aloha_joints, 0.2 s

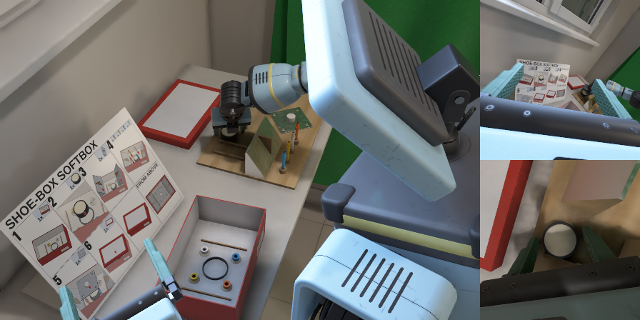R joints 102 16 -123 41 -95 56 80, 698 -308 35, 30 -30 -90, -70 -71 0, 70. L joints 18 46 67 136 -79 77 10, 332 423 472, 89 -45 -7, -43 -87 24, 110. Torso joints 466. Base. Camera -24 625 1027, 43 -59 -69, -81 -59 0
[0.306, 0.802, 1.170, 2.372, -1.378, 1.339, 0.167, 1.00, 1.786, 0.283, -2.142, 0.722, -1.663, 0.972, 1.404, 0.64, 0.466, 0.000, 0.000, 0.000]

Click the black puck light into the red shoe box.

[0.306, 0.802, 1.170, 2.372, -1.378, 1.339, 0.167, 1.00, 1.781, 0.280, -2.142, 0.716, -1.664, 0.969, 1.403, 0.64, 0.466, 0.000, 0.000, 0.000]
